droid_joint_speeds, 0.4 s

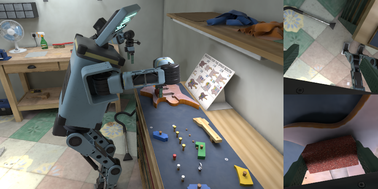R joints 119 16 -101 100 93 -80 -91, 449 -19 73, 1 0 -100, 11 99 0, 79. L joints 137 83 -98 121 -80 101 -142, 374 415 191, 1 0 -100, -2 -100 0, 110. Torso joints 434. Base. Camera -54 -1164 711, 28 84 -46, 95 -32 -2

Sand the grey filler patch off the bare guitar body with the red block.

[-0.07, -0.44, 0.05, -0.41, 0.02, -0.04, 0.04, 0.37, -0.01, 0.01, -0.01, -0.01, -0.01, -0.01, -0.02, 0.00, 0.002, 0.000, -0.001, -0.002]
